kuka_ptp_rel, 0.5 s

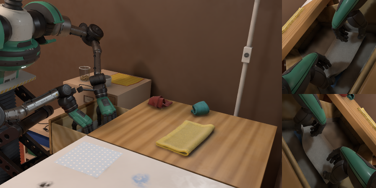R joints 38 26 -74 115 4 -84 67, 362 23 61, -13 -2 -99, 98 17 -13, 34, tips 15 22 124, 21 71 125, 4 71 125, -13 72 122, -28 74 110. L joints 77 65 -107 120 35 -39 43, 399 168 58, -12 8 -99, -79 59 14, 34, tips 14 -23 125, 21 -71 125, 4 -71 126, -12 -72 121, -28 -74 110. Torso joints 166. Base. Camera 873 -1017 670, -23 92 -33, 96 26 7

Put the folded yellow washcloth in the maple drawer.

R: PTP_REL {A1 1.49, A2 0.43, A3 0.68, A4 3.53, A5 1.98, A6 -3.55, A7 -0.25}
R: GRIP(34.1)
L: PTP_REL {A1 2.21, A2 2.59, A3 0.80, A4 3.50, A5 3.02, A6 -1.76, A7 -1.97}
L: GRIP(33.9)
SET_torso({t1 1.3})
